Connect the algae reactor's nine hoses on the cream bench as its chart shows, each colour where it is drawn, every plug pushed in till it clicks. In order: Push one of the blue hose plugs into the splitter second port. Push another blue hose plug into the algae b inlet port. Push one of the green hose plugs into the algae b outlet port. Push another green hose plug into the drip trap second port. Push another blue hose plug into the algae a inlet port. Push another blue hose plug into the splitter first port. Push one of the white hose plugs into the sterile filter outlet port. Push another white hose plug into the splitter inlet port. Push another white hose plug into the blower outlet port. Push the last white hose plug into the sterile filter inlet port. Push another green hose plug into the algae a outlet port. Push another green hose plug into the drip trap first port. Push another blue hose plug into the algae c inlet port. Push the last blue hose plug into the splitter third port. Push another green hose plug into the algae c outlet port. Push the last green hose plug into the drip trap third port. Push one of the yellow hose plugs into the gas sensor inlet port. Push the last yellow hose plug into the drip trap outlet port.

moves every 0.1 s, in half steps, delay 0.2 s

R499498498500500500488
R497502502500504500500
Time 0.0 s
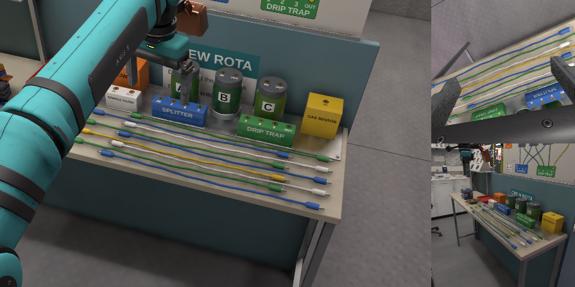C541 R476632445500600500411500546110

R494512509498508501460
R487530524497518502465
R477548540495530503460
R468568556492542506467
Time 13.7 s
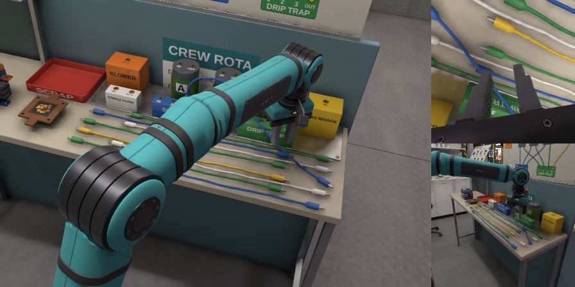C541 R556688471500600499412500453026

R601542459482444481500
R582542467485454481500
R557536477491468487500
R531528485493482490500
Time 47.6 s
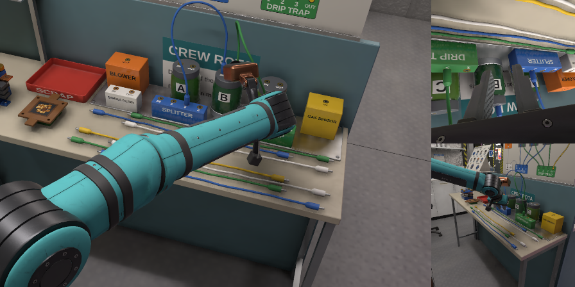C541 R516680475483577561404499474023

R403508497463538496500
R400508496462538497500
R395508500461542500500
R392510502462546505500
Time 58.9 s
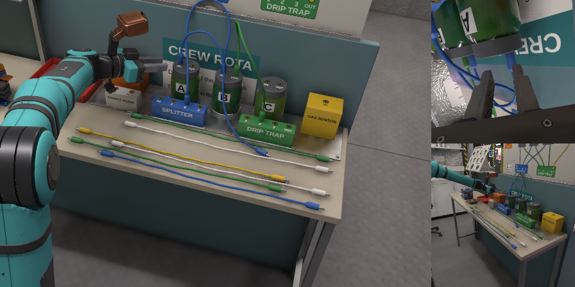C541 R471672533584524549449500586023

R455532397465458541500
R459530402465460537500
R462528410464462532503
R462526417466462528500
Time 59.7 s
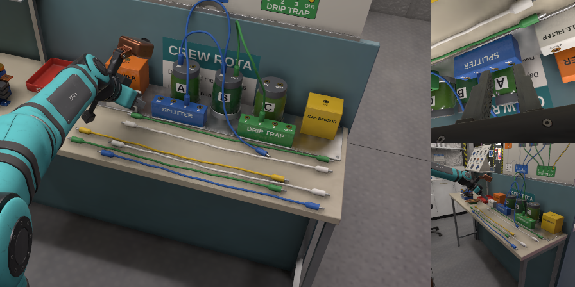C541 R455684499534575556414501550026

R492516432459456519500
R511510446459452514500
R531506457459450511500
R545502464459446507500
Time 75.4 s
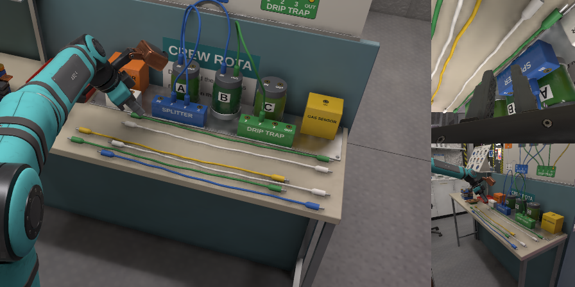C541 R457687498544587520460499592020

R472520478486546554500
R472520478489546554500
R471520479494544555500
R472520478497544556500
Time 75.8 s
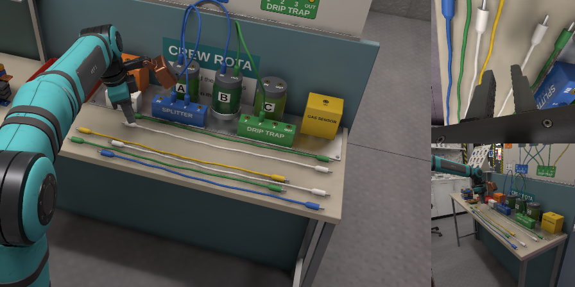C541 R452692495517599503487499599020

R474522479501544553500
R475522481504542551500
R479526483505536543500
R484526487507528534500
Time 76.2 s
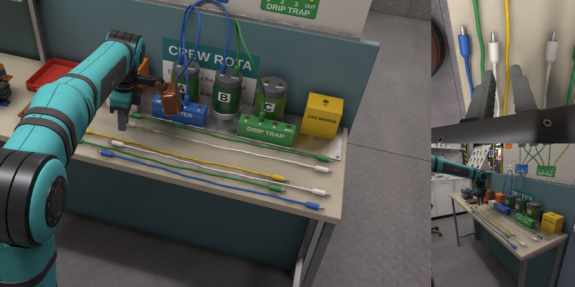C541 R447695492489599502510499599020

R492524491505518521500
R497518495502510510500
hold
R500504497
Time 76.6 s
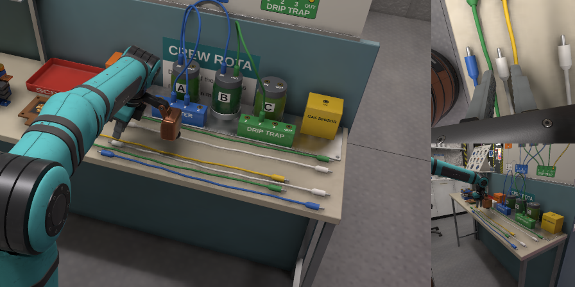C541 R444700490471595508526500597020

hold
hold
hold
R500506497
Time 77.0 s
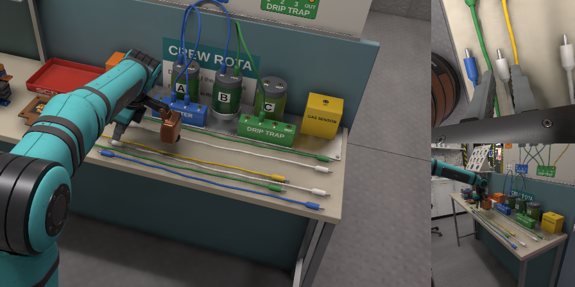C541 R444701490470595508527500596020

R500518497
R500532497
R500538497
R500534497
R500524497
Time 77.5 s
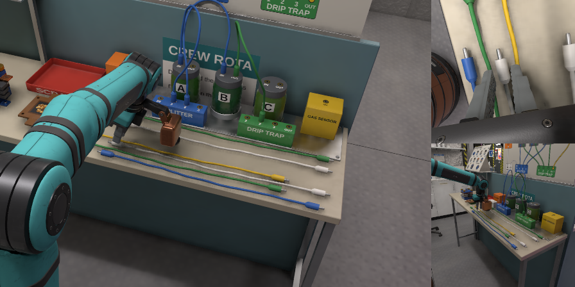C541 R444704490470595508527500596020

R500512497
hold
R500506497500500500480
hold
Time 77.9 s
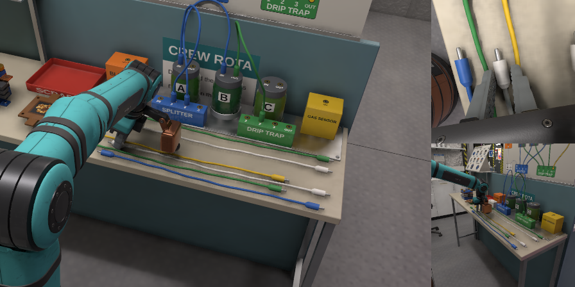C541 R444709489470595508527500596020

hold
hold
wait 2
R500498500
R500490500
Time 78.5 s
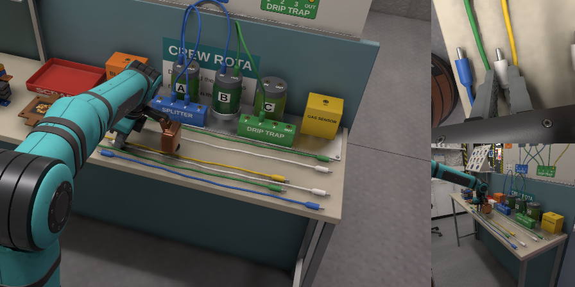C541 R444709489470595508527500596014

R498474504498496494500
R497458509497492485500
R494446519495484472500
R493442529493476459500
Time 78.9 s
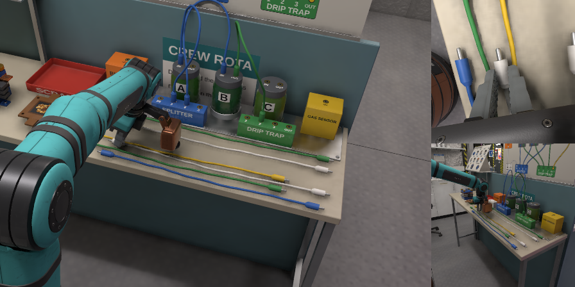C541 R444707490472596507526500597014

R495446538491468448500
R496450544493466441500
R502458548495466437500
R507460549501466436500
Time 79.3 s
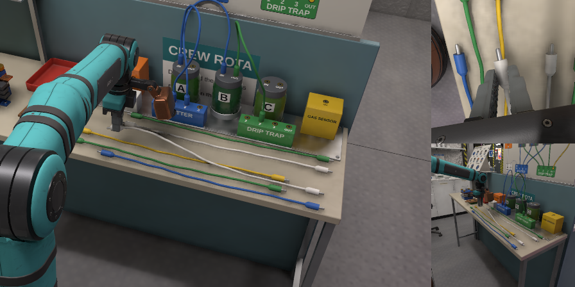C541 R443697495496600501511500599014

R512462548503466434500
R513464550508466434500
R514464551511464436500
R517462552515462438500
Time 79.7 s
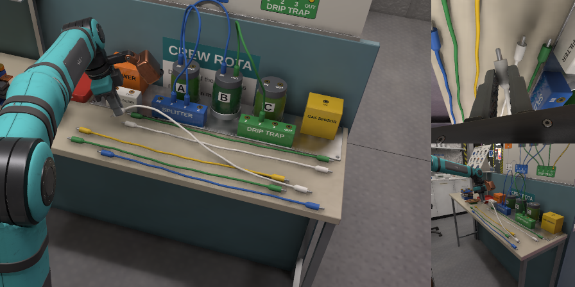C541 R444691504534594503490500599014

R515464553518460439500
R509466555521462439500
R498472560524464440500
R490480563528466442500
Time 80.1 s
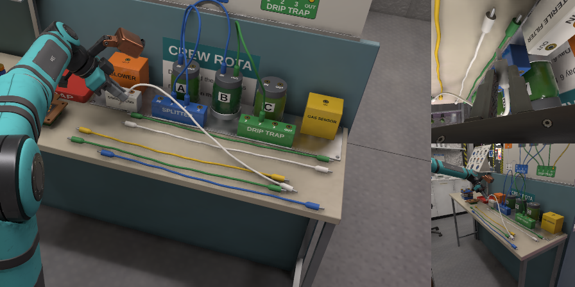C541 R447685514564574522467500595014

R489490561528470449500
R493498556525474456500
R506506547520482469500
R515512536514488478500
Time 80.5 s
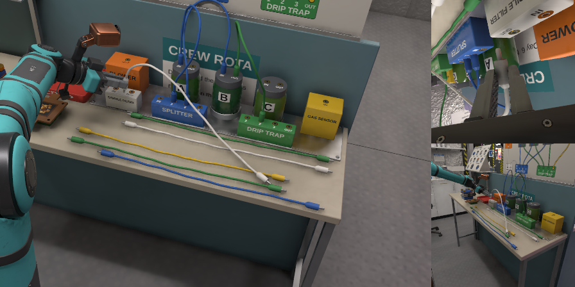C541 R445682525578544545450500587014

R519510523
R518508512
R512504504
hold
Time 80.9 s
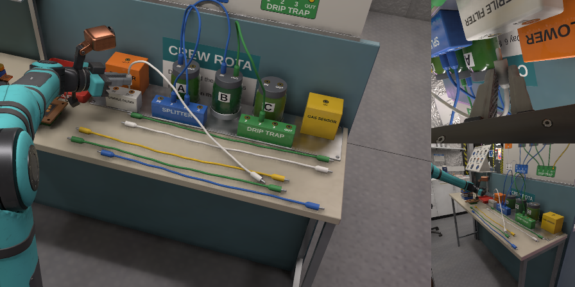C541 R447684532579530553444500583014

hold
hold
hold
hold
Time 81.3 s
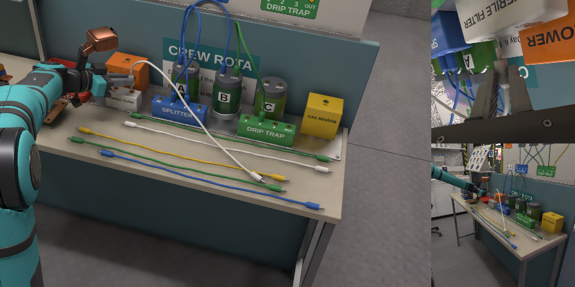C541 R448685532579530553444500583014

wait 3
R500500497
R499506498
R499512498
R499516498
R500518497
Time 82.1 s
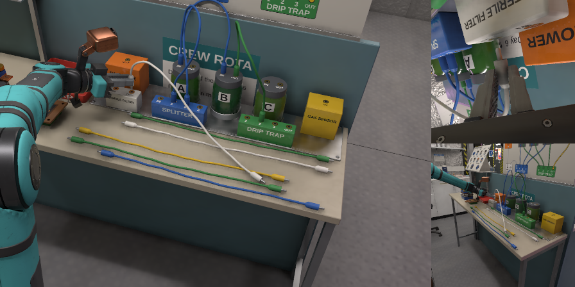C541 R448686532579531553444500583014

R500518497
R500520497
R502522499
R502520499
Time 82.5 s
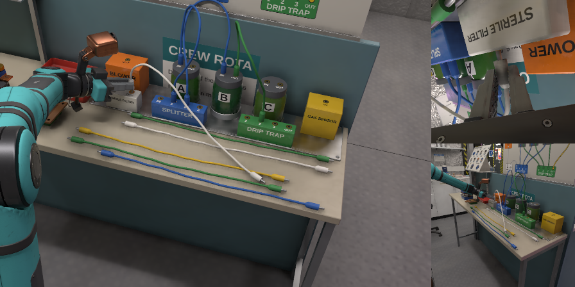C541 R448689532579530553444500583014

R502518499
R500516500
hold
R500502500
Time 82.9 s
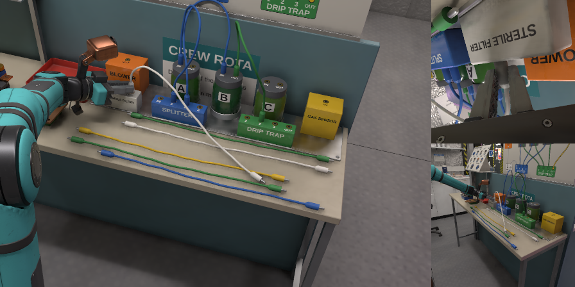C541 R448691532579529554444500583014

R502496499
hold
hold
hold
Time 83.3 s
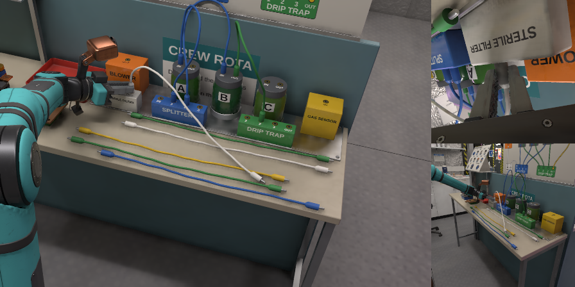C541 R448691532579530553444500583014

hold
R499496498501500502514
R499496498500500500506
hold
hold
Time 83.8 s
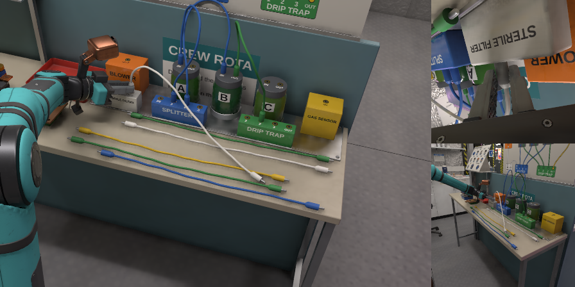C541 R448691532579531553444500583027

R498494494
R492492491
R485486481
R479480470501502502500
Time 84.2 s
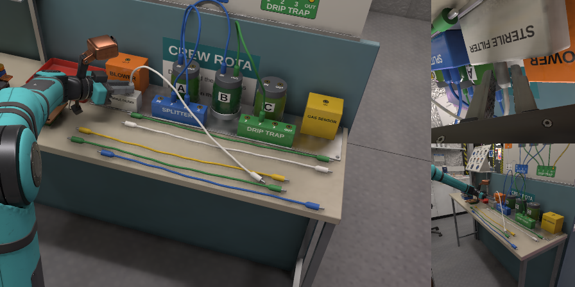C541 R448691532579531553444500583020

R491476455501506502500
R510476442500512503500
R540484431498516504500
R570488422497522507500
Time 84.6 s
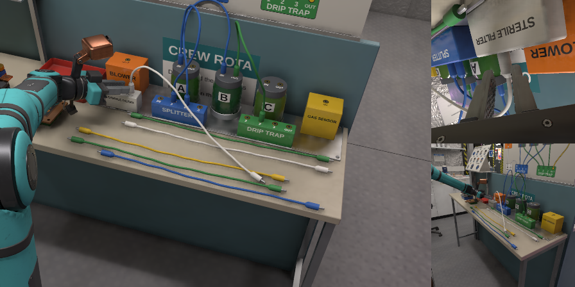C541 R445689528579531552445500584020

R593492416496526508500
R604492415496530508500
R607494416496532508500
R607492416496532508500
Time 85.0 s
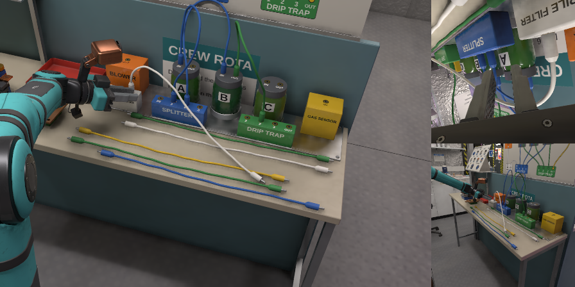C541 R455687515584534542455499589020

R609490415497534509500
R609492415498536511500
R609496419498540514500
R609502422497542517500
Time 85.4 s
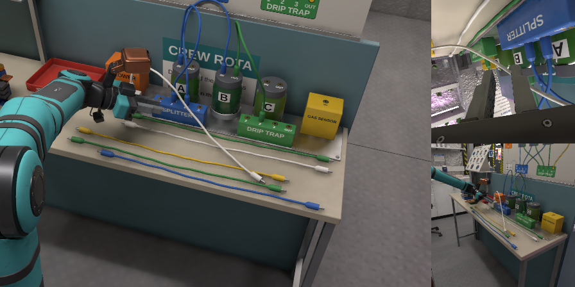C541 R476686499589540523475500597020

R610510423498544521500
R609518426499548523500
R611522428501550526500
R611524432504552527500
